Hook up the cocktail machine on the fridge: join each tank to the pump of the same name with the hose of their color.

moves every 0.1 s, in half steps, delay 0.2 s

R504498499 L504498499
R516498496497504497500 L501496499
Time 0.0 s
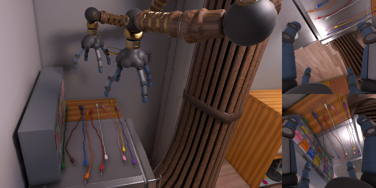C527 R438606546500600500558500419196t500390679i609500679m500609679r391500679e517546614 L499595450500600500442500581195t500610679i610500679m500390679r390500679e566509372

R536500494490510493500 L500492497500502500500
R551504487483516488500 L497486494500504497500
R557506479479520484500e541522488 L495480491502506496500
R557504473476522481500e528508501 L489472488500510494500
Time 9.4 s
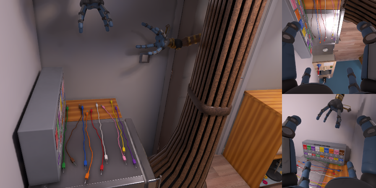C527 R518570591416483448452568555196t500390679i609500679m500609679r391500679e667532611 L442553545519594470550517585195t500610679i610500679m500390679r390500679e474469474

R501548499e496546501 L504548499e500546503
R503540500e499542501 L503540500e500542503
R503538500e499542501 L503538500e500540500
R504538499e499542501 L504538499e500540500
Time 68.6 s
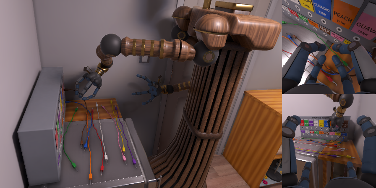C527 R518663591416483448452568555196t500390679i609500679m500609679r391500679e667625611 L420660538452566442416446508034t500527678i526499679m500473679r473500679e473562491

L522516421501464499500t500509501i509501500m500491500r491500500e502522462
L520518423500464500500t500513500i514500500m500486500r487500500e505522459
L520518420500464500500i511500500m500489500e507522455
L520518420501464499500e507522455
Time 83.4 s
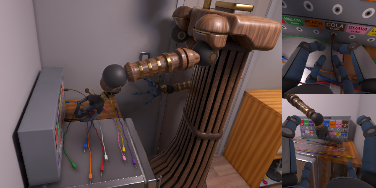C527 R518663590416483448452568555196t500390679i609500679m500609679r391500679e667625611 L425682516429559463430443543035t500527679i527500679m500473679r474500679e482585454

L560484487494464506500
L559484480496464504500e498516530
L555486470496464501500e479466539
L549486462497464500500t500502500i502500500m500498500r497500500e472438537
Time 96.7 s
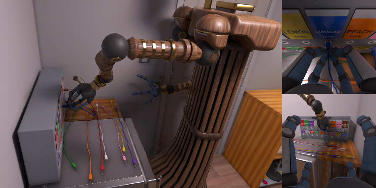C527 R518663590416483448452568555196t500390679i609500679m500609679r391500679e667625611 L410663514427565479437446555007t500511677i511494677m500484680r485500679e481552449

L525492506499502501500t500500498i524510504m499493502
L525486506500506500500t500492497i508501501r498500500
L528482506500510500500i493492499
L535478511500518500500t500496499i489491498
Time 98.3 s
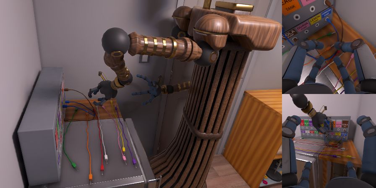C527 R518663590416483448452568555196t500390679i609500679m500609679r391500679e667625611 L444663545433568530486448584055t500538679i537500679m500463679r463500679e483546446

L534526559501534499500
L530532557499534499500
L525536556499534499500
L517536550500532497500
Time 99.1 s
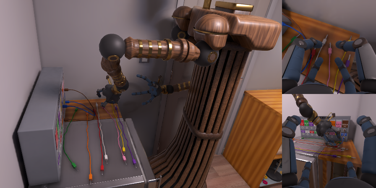C527 R518663590416483448452568555196t500390679i609500679m500609679r391500679e667625611 L455678569456570557526449582062t500540679i540500679m500459679r459500679e478554456

hold
hold
hold
L494506511t500498500i497500500m500503500r502500500
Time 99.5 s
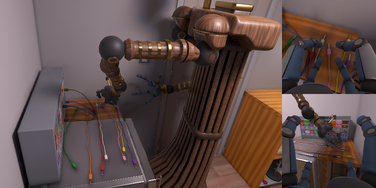C527 R518663590416483448452568555196t500390679i609500679m500609679r391500679e667625611 L454680570459569559530449581062t500540679i540500679m500459679r459500679e478556457

L488516522500498500500t500492500i492500500m500509500r508500500
L485528528t500499500i498500500m500502500r501500500
L485538525500496500500t500496499i493500498m500507498r507500498
L493542515t500497500i496500500m500504500r504500500
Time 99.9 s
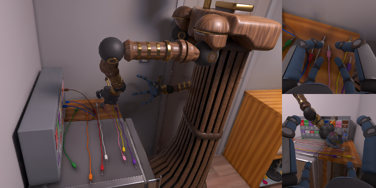C527 R518663590416483448452568555196t500390679i609500679m500609679r391500679e667625611 L452683573459569559529449581052t500536679i536500679m500464679r463500679e477558459

L500538506i496500500m500504500
L501530499t500497501i497500501m500503501r503500501
L503520497t500499499i498500499m500503499r502500499
L503514497t500495498i493500497m500508497r507500497
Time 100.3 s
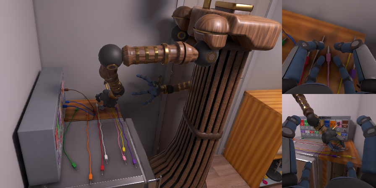C527 R518663590416483448452568555196t500390679i609500679m500609679r391500679e667625611 L450692576458570558528449581045t500533679i532500679m500468679r467500679e476566464

L503510497t500496500i496500500m500504500r504500500
L504508496t500491501i492500501m500508501r508500501
L506504494t500491502i492500502m500509502r508500502
L504504496t500489500i489500500m499509500r509499501
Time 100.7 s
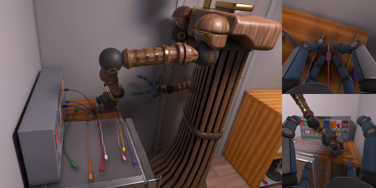C527 R518663590416483448452568555196t500390679i609500679m500609679r391500679e667625611 L450695576458569558528449581034t500528678i527500678m501474678r473501677e477570464

Lt500499499i497500498m499502498r502499499
Lt500499497i495500496m498505496r504498496
Lt500497496i494500495m498509494r507498494
L503492500
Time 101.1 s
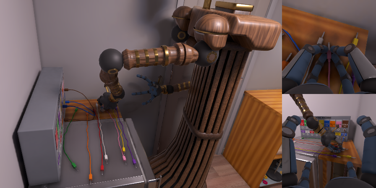C527 R518663590416483448452568555196t500390679i609500679m500609679r391500679e667625611 L451696575458569558528449581019t500519678i518500678m502480678r480502678e477571463

L503482497t500498499m498507496
L506472494
L507464493
L506456492r505496498
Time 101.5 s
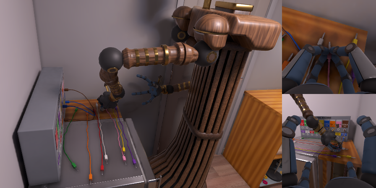C527 R518663590416483448452568555196t500390679i609500679m500609679r391500679e667625611 L451693575458569558528449581013t500516675i512500674m503483676r481504676e477569463

L509456492
L507464493
L504476496
hold
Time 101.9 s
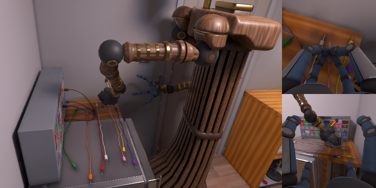C527 R518663590416483448452568555196t500390679i609500679m500609679r391500679e667625611 L452685573458569558528449581013t500516675i512500674m503484676r481504676e477561461

hold
hold
L501498499
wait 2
L493486490
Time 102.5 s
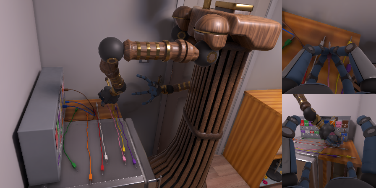C527 R518663590416483448452568555196t500390679i609500679m500609679r391500679e667625611 L452683573458569558528449581013t500516675i512500674m503484676r481504676e477558461

L482476481500498500500
L470472468500488500500
L462472457499476499500e508476479
L460474455497468500500e509496472
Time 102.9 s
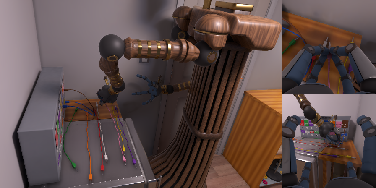C527 R518663590416483448452568555196t500390679i609500679m500609679r391500679e667625611 L449679570457569557526449582013t500516675i512500674m503484676r481504676e478555459

L466478461497464500500e506506480
L468482464500462500500e502502496
L466482464500462500500e498494507
L465484467497462500500e495494515
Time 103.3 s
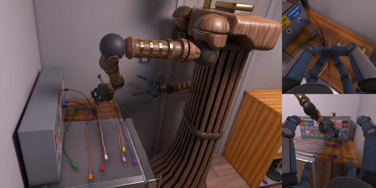C527 R518663590416483448452568555196t500390679i609500679m500609679r391500679e667625611 L440674560445571544505450586013t500516675i512500674m504484676r481504676e479553454

L466484464497462500500
L466486464499462499500
L464488465499460499500
L464490465497460500500
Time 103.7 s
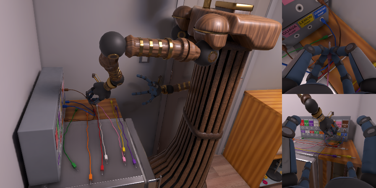C527 R518663590416483448452568555196t500390679i609500679m500609679r391500679e667625611 L432671551435571526479450584013t500516675i512500674m504484676r481504676e479551455

L464492465497462500500
L463496464500462500500
L463502464500462500500
L464512468499462499500
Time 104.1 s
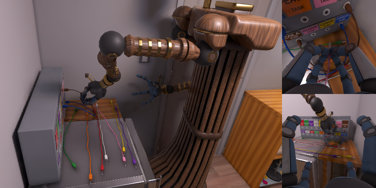C527 R518663590416483448452568555196t500390679i609500679m500609679r391500679e667625611 L423669542431572505455451575013t500516675i512500674m504484676r481504676e478551459

L465524472499462499500
L471542478500466500500
L476552484500472500500
L486548491499484501500
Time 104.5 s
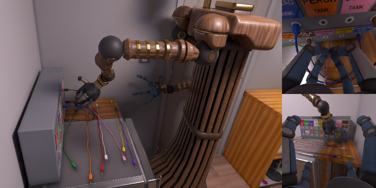C527 R518663590416483448452568555196t500390679i609500679m500609679r391500679e667625611 L415672535433573488437452561013t500516675i512500674m504484676r481504676e476557463

L492534494499494501500
L499516499
L501504499500500500500
hold
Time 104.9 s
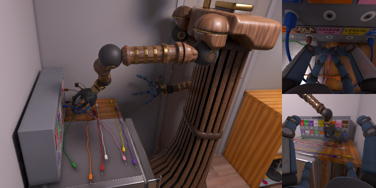C527 R518663590416483448452568555196t500390679i609500679m500609679r391500679e667625611 L411683532435573478429452551013t500516675i512500674m504484676r481504676e476567468

hold
hold
L503498500
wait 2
L489496494503498492500
L475494491506498483500
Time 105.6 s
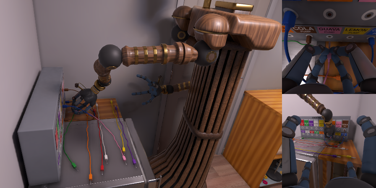C527 R518663590416483448452568555196t500390679i609500679m500609679r391500679e667625611 L411684533435573478429452551013t500516675i512500674m504484676r481504676e476568468

L475494491505498487500
L480498494503500494500
L487504495e498500504
L492508497500500503500
